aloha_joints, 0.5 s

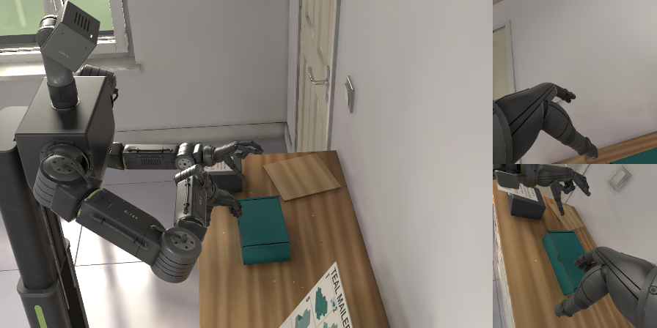R joints 67 28 -94 119 36 -69 61, 407 30 154, -4 -3 -100, 78 62 -5, 74, tips 12 -4 104, 18 82 105, 3 83 105, -10 83 102, -24 83 89. L joints -19 17 1 114 16 4 20, 491 240 179, 84 -28 -46, -52 -21 -83, 81, tips 13 10 103, 20 -88 105, 5 -90 105, -8 -34 56, -18 -32 50. Torso joints 894. Base. Camera 525 -1365 1397, -2 80 -60, 100 2 -2
[-0.339, 0.295, 0.021, 1.981, 0.282, 0.072, 0.341, 1.00, 0.013, 0.010, 0.103, 0.020, -0.088, 0.105, 0.005, -0.090, 0.105, -0.008, -0.034, 0.056, -0.018, -0.032, 0.050, 1.178, 0.480, -1.648, 2.081, 0.627, -1.199, 1.069, 0.92, 0.012, -0.004, 0.104, 0.018, 0.082, 0.105, 0.003, 0.083, 0.105, -0.010, 0.083, 0.102, -0.024, 0.083, 0.089, 0.894, 0.000, 0.000, 0.000]

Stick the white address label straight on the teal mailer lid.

[-0.841, 0.055, 0.477, 2.095, -0.334, 0.473, 0.809, 1.00, 0.013, 0.010, 0.103, 0.020, -0.089, 0.104, 0.006, -0.090, 0.105, -0.009, -0.034, 0.055, -0.018, -0.032, 0.050, 1.178, 0.480, -1.647, 2.077, 0.630, -1.196, 1.067, 0.91, 0.013, -0.003, 0.104, 0.018, 0.082, 0.105, 0.003, 0.082, 0.105, -0.010, 0.082, 0.102, -0.023, 0.084, 0.088, 0.894, 0.000, 0.000, 0.000]
